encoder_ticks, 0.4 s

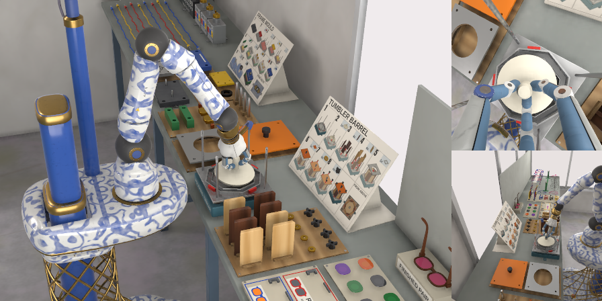R joints 1 7 -13 140 51 34 35, 403 24 131, 26 36 -90, 2 -93 -37, 18, tips 0 -21 146, 14 7 146, -13 8 145. Torso joints 540. Base. Camera -224 -1748 1349, 27 80 -53, 95 -32 0
2059,2126,1899,3636,2628,2438,2442,18,0,-21,146,14,7,146,-13,8,145,540,0,0,2048

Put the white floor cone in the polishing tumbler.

2006,2078,1923,3683,2559,2317,2535,4,0,1,134,-8,-14,127,6,-5,132,540,0,0,2048
